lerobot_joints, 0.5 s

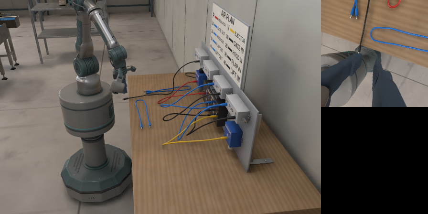R joints 49 5 128 13 57 116, 284 -223 908, 4 25 -97, 11 -96 -24, 32. Torso joints 50. Base. Camera 480 -1726 1663, 1 87 -50, 100 -1 -1
{"j1.pos": 49.4, "j2.pos": 5.0, "j3.pos": 128.2, "j4.pos": 13.2, "j5.pos": 57.0, "j6.pos": 116.5, "grip.pos": 36, "t1.pos": 49.5, "forward.pos": 0.0, "left.pos": 0.0, "turn_left.pos": 0.0}

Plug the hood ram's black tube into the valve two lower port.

{"j1.pos": 49.4, "j2.pos": 5.1, "j3.pos": 128.2, "j4.pos": 13.2, "j5.pos": 57.0, "j6.pos": 116.5, "grip.pos": 36, "t1.pos": 49.5, "forward.pos": -7.8, "left.pos": 57.5, "turn_left.pos": 0.0}
